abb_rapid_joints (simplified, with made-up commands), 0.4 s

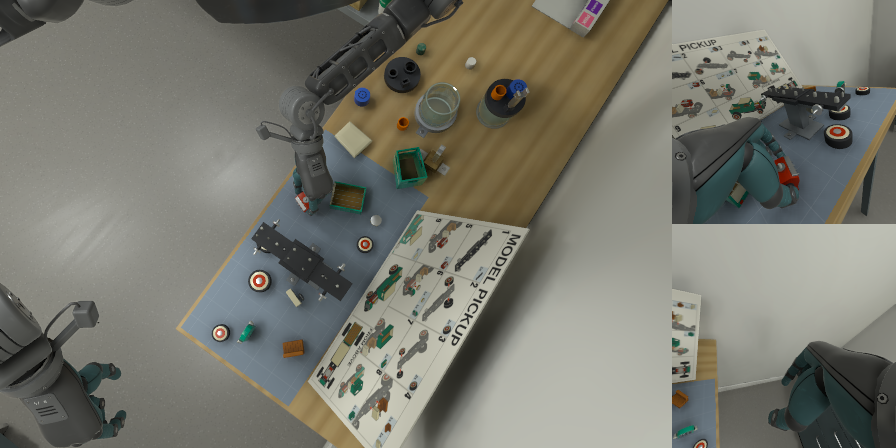R joints 59 85 -58 113 69 -60 37, 526 -418 380, 0 5 -100, 100 -7 0, 25, tips 15 19 125, 15 75 126, 6 44 74, -10 40 66. L joints -14 8 -64 98 -53 -64 95, 255 -98 29, 18 -28 -94, -97 -22 -11, 25, tips 15 -20 124, 15 -75 125, 7 -45 63, -10 -43 56. Torso joints 581. Base. Camera 492 -100 1040, -16 5 -99, 28 96 1
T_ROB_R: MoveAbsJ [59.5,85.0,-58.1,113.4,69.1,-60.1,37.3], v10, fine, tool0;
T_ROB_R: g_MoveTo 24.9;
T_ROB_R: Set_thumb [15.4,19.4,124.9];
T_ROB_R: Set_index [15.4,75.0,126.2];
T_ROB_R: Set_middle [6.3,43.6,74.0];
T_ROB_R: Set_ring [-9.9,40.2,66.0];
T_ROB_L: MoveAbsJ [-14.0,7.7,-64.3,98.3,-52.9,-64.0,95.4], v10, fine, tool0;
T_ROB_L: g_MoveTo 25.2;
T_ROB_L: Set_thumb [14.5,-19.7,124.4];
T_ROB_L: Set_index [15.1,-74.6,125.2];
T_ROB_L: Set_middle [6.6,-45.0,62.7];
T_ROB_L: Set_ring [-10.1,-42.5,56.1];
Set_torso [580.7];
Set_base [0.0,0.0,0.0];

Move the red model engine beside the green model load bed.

T_ROB_R: MoveAbsJ [50.6,92.6,-64.8,123.7,63.0,-43.3,51.0], v300, fine, tool0;
T_ROB_R: g_MoveTo 41.7;
T_ROB_R: Set_thumb [14.7,7.7,124.7];
T_ROB_R: Set_index [14.9,85.4,125.1];
T_ROB_R: Set_middle [6.2,43.5,74.0];
T_ROB_R: Set_ring [-10.0,40.2,66.5];
T_ROB_L: MoveAbsJ [-13.9,8.8,-64.9,105.1,-50.4,-68.0,89.6], v100, fine, tool0;
T_ROB_L: g_MoveTo 36.4;
T_ROB_L: Set_thumb [15.0,-11.9,124.4];
T_ROB_L: Set_index [14.3,-81.4,125.2];
T_ROB_L: Set_middle [6.6,-44.5,69.2];
T_ROB_L: Set_ring [-10.1,-41.5,60.6];
Set_base [0.1,-0.1,0.0];
